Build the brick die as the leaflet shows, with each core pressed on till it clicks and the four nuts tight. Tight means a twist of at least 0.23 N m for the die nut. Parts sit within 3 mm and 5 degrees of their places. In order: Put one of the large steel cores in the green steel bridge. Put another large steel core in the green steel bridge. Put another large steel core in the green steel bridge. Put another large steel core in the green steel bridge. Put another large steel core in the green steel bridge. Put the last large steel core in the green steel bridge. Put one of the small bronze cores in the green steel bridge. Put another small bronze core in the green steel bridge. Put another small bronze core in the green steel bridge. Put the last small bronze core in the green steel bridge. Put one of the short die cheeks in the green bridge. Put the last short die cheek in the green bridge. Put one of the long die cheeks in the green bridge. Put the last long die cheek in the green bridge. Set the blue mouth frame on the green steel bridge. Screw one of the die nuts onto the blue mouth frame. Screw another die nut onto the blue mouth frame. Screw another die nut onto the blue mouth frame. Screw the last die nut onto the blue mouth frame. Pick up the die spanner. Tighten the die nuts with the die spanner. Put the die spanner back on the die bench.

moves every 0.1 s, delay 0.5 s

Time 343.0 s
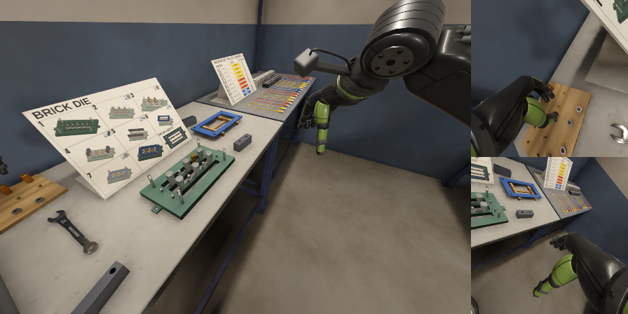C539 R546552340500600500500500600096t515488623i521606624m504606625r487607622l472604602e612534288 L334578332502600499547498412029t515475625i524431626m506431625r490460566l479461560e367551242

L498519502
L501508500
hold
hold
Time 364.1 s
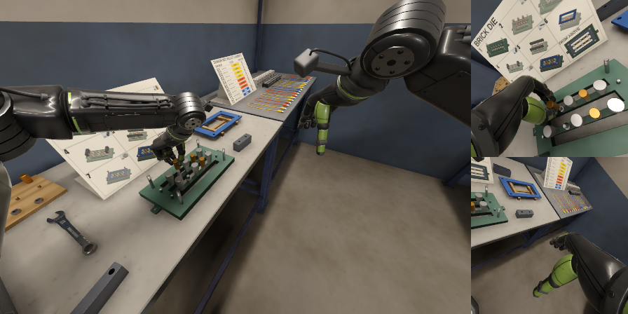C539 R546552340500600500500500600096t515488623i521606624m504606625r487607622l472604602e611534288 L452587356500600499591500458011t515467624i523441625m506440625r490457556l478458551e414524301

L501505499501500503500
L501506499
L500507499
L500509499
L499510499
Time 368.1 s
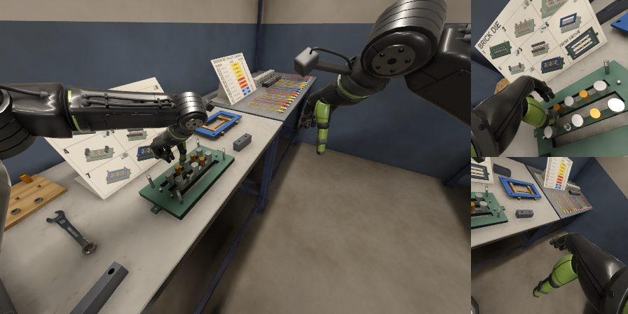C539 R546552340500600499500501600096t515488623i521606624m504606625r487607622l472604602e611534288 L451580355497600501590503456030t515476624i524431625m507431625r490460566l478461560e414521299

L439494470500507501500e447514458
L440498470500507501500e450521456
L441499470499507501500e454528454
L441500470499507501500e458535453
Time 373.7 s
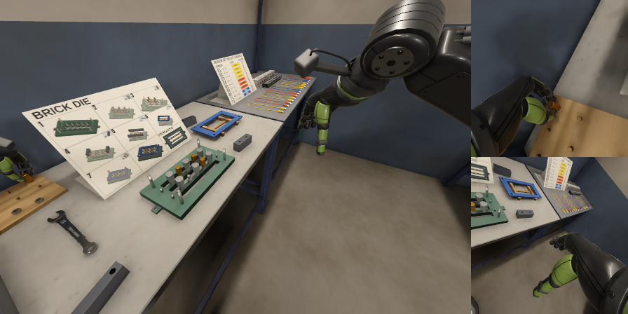C539 R546552340500600500500500600096t515488623i521606624m504606625r487607622l472604602e612534288 L322599352494600504544506410015t515470625i524439626m507440626r490460566l478461560e372548262

L501494499l500500498
L501488499r500500497l500500498
L502479499500501500500
L505466497500506500500r500499497l500499498
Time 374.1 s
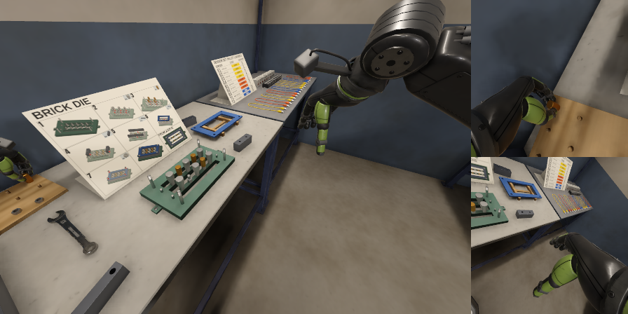C539 R546552340500600500500500600096t515488623i521606624m504606625r487607622l472604602e612534288 L322599352494600504544506410012t515467624i524440626m506440625r490460563l479461557e372548262

L511452492500514500500t501484495i498510497m499507497l500499498
L522453483499519500500t502482494i498511497r499499498l500499498
L535466473499520500500t502480493i498512496m499508496r499499498
L545480466499521500500l500499499
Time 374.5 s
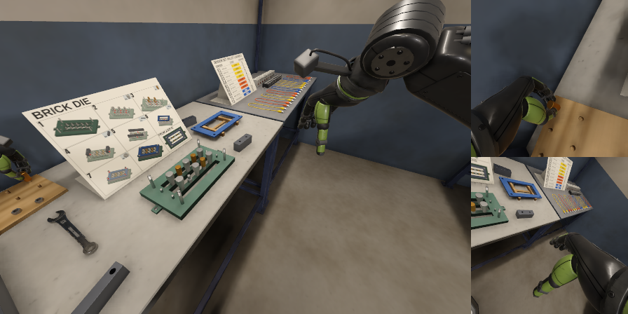C539 R546552340500600499500501600096t515488623i521606624m504606625r487607622l472604602e612534288 L322595351494600504543506410012t515467624i524440626m507440625r490460560l479461554e372547262

L550492462499522499500r500499499
L553498461498522499500i498511496r500498499
L554500461498522499500
L554499461499522499500e500526471
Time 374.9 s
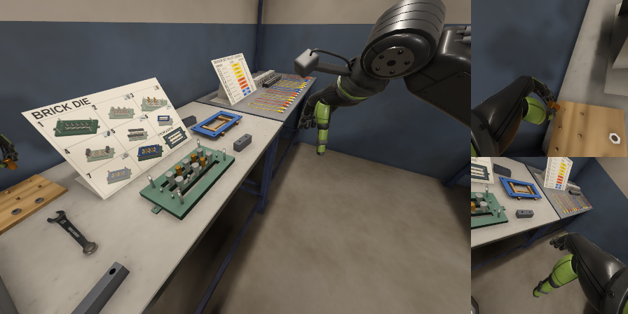C539 R546552340500600499500501600096t515488623i521606624m504606625r487607622l472604602e612534288 L331577345495600504519505402011t515466624i524440626m506440625r490459557l479459552e370545253

L554499461499522499500e502526476
L554499461498522499500e503523480
L555499462498522499500
L556500469498522498500
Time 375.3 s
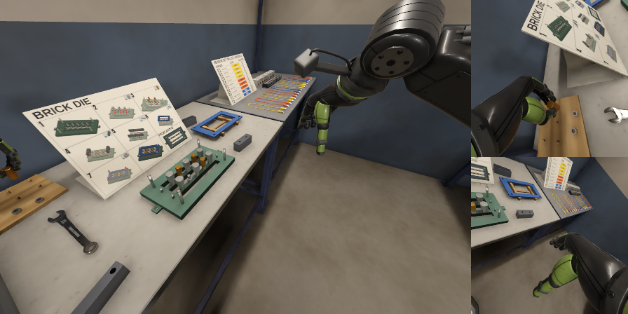C539 R546552340500600499500501600096t515488623i521606624m504606625r487607622l472604602e612534288 L354575329496600505487504401011t515466624i524441626m506440625r490457556l478459551e367555236

L561500481498522499500
L563500496498522499500
L562499514498522499500
L559499528498522499500
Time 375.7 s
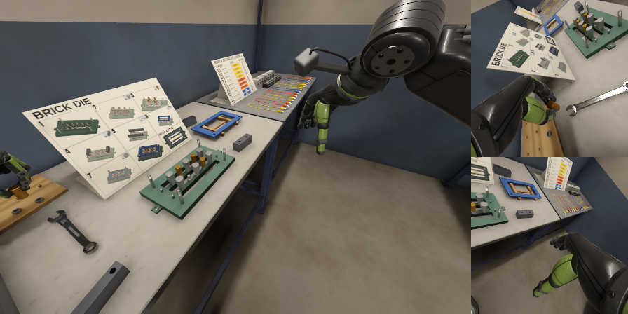C538 R546552340500600500500500600096t515488623i521606624m504606625r487607622l472604602e612534288 L377575312497600505455503411011t515466624i524441626m506440625r490457556l478459551e368566226

L557500535498522499500
L556500537499522499500e507456553
L556500538499522499500e514456557
L555499538500521499500e522461559
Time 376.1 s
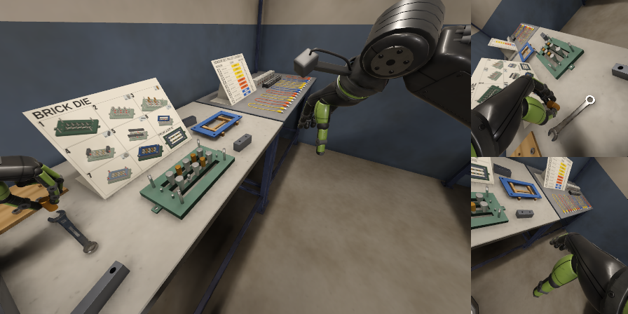C538 R546552340500600500500500600096t515488623i521606624m504606625r487607622l472604602e611534289 L402575310498600504429501430011t515466624i524441626m506440625r490457556l478459551e367561230

L556500538500522499500
L556501537500522500500
L555502537499521500500
L550508533499520499500e544494555
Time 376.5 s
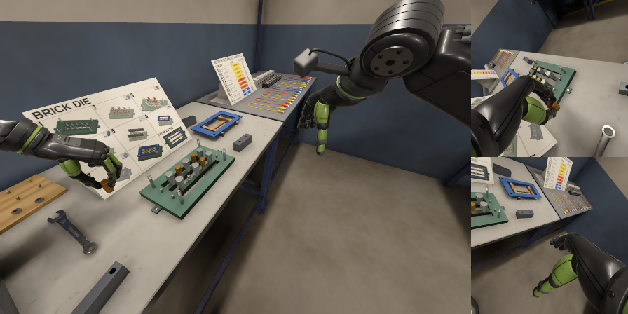C539 R546552340500600500500500600096t515488623i521606624m504606625r487607622l472604602e611534288 L426575325499600501409500457011t515467624i524441626m506440625r490457556l478459551e370542253

L540519525500517499500e538503543
L526524516501512499500e526509529
L511522507501506499500
L502515501
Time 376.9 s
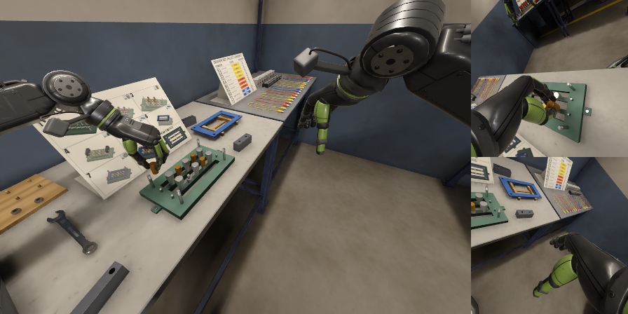C539 R546552340500600500500500600096t515488623i521606624m504606625r487607622l472604602e611534288 L449575342499600500401499490011t515466624i524441626m506440625r490457556l478459551e385532280

L500507499
hold
L500499499
hold
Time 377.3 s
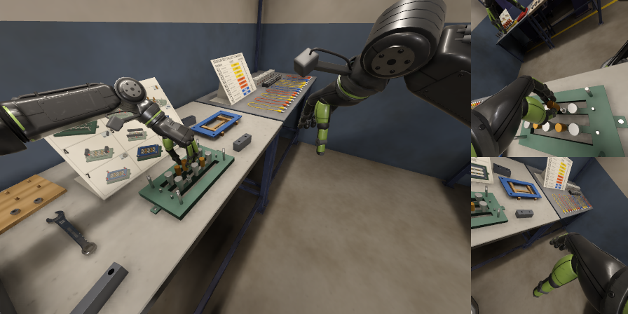C539 R546552340500600499500501600096t515488623i521606624m504606625r487607622l472604602e611534287 L461584350500600499400500509011t515466624i524441626m506440625r490457556l478459551e396534293

hold
hold
L499499499
L498499499
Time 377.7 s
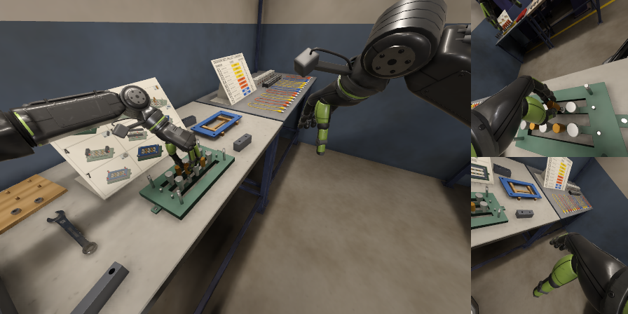C539 R546552340500600500500500600096t515488623i521606624m504606625r487607622l472604602e611534288 L461586350501600500400501509011t515466624i524441626m506440625r490457556l478459551e396535294

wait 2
Lt503481493i497512495
hold
L500502499499500498500
L499504499498500495500
